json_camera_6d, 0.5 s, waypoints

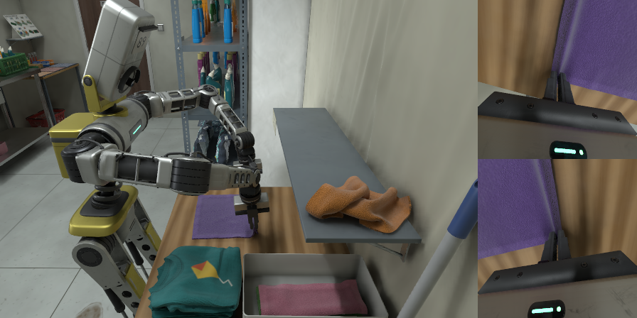R 51 225 1087, 11 82 56, 99 -11 -2, 5. L 45 123 1289, 11 93 35, -99 11 2, 5. Base. Camera 1559, -1 -89 -45
{"right": {"position": [0.051, 0.225, 1.087], "rotation": [-0.043, -0.557, 0.830, 0.993, -0.112, -0.023], "gripper": 0.005}, "left": {"position": [0.045, 0.123, 1.289], "rotation": [0.022, 0.353, -0.936, -0.994, 0.107, 0.017], "gripper": 0.005}, "base": [0.000, 0.000, 0.000]}

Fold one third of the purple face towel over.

{"right": {"position": [0.026, 0.213, 1.080], "rotation": [-0.050, -0.549, 0.834, 0.974, -0.211, -0.080], "gripper": 0.007}, "left": {"position": [0.020, 0.112, 1.283], "rotation": [0.007, 0.365, -0.931, -0.976, 0.207, 0.074], "gripper": 0.007}, "base": [0.000, 0.000, 0.000]}
